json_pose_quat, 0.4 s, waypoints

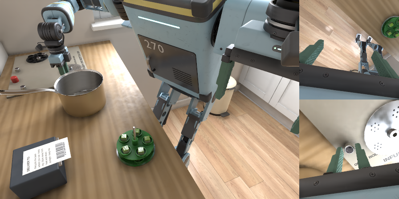R 335 -410 35, 0 0 -100, -71 -70 0, 28. L 343 369 303, 0 0 -100, 0 -100 0, 110. Base. Camera 626 392 506, -57 -52 -64, -67 74 -1
{"right": {"position": [0.335, -0.410, 0.035], "rotation": [0.000, 0.922, -0.387, -0.001], "gripper": 0.028}, "left": {"position": [0.343, 0.369, 0.303], "rotation": [0.000, 1.000, 0.001, 0.001], "gripper": 0.110}, "base": [0.000, 0.000, 0.000]}

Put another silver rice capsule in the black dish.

{"right": {"position": [0.335, -0.410, 0.030], "gripper": 0.022}}
